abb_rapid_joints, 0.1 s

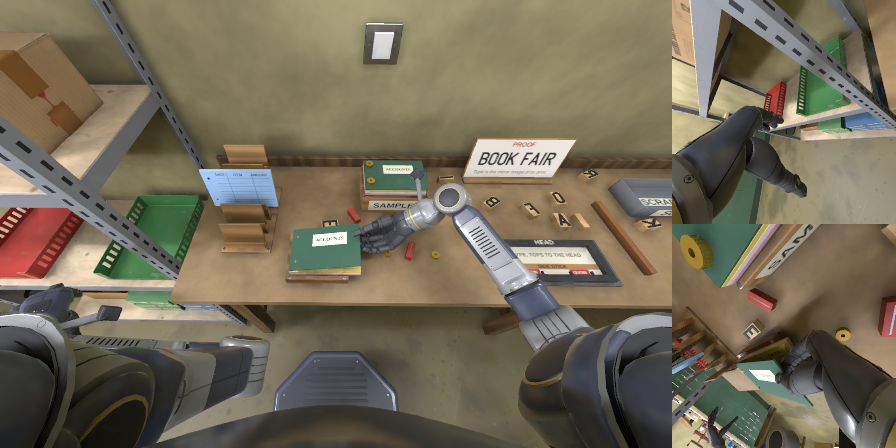R joints 56 41 -78 87 86 -79 94, 438 -53 84, -20 98 -9, 18 -5 -98, 0, tips 14 39 124, 17 54 125, 5 52 125, -13 48 119, -28 50 109. L joints -14 13 97 122 14 -80 -60, 227 543 85, -6 34 -94, -85 -51 -13, 96, tips 15 12 123, 21 -106 124, 4 -106 125, -13 -107 122, -28 -104 102. Torso joints 598. Base. Head 0 56. Camera 103 0 627, 56 0 -83, 0 -100 0
T_ROB_R: MoveAbsJ [55.6,41.2,-78.3,86.7,86.3,-78.9,94.2], vmax, fine, tool0;
T_ROB_R: g_MoveTo 0.0;
T_ROB_R: Set_thumb [13.8,39.3,124.2];
T_ROB_R: Set_index [17.1,53.5,124.7];
T_ROB_R: Set_middle [5.2,51.6,125.0];
T_ROB_R: Set_ring [-12.6,47.8,119.4];
T_ROB_R: Set_little [-27.5,50.5,109.4];
T_ROB_L: MoveAbsJ [-14.1,12.9,97.4,121.7,13.7,-80.0,-59.7], vmax, fine, tool0;
T_ROB_L: g_MoveTo 96.0;
T_ROB_L: Set_thumb [15.1,12.0,123.1];
T_ROB_L: Set_index [21.1,-105.7,124.2];
T_ROB_L: Set_middle [4.0,-106.2,125.3];
T_ROB_L: Set_ring [-12.5,-106.9,121.5];
T_ROB_L: Set_little [-28.1,-104.4,102.2];
Set_torso [598.4];
Set_base [0.0,0.0,0.0];
Set_head [0.1,56.0];

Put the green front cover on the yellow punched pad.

T_ROB_R: MoveAbsJ [50.5,46.6,-77.8,86.7,85.3,-82.3,103.3], vmax, fine, tool0;
T_ROB_R: Set_thumb [13.7,38.4,124.2];
T_ROB_R: Set_index [16.1,55.5,124.7];
T_ROB_R: Set_middle [5.2,52.6,125.0];
T_ROB_R: Set_ring [-12.6,48.8,119.4];
T_ROB_R: Set_little [-27.5,52.5,109.4];
